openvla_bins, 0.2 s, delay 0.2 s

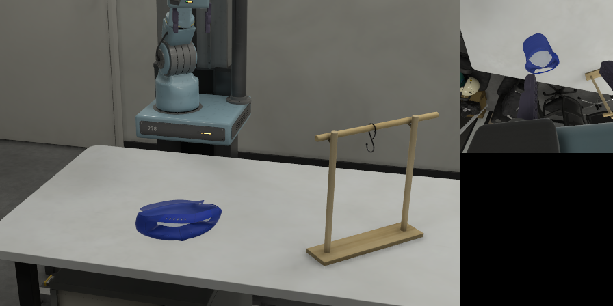R -135 -327 1858, -4 95 32, 98 -3 20, 72. Base. Camera 829, 0 -93 -37

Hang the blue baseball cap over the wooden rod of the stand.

146 158 119 128 98 123 222 128 128 128
